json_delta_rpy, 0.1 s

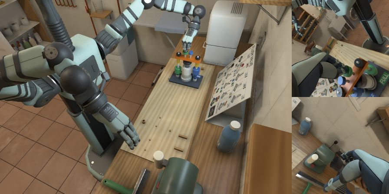R 536 -189 418, 0 0 -100, 100 0 0, 81, tips 13 -10 103, 18 89 104, 3 90 105, -11 90 102. L 404 491 247, 0 1 -100, 2 100 1, 0, tips 13 -38 104, 21 -42 105, 5 -43 105, -8 -34 52. Base. Camera 786 -354 883, -44 50 -75, 81 57 -9

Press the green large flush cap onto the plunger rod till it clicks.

{"right": {"position": {"x": 0.1, "y": -0.4, "z": -0.1}}, "left": {"position": {"x": 0.7, "y": -0.5, "z": -1.3}, "rotation": {"roll": -0.1, "pitch": 0.1, "yaw": 0.4}, "thumb": {"thumb_x": -0.7, "thumb_y": 1.0, "thumb_z": -0.1}, "middle": {"middle_x": -0.5, "middle_y": -1.5, "middle_z": 0.1}}}
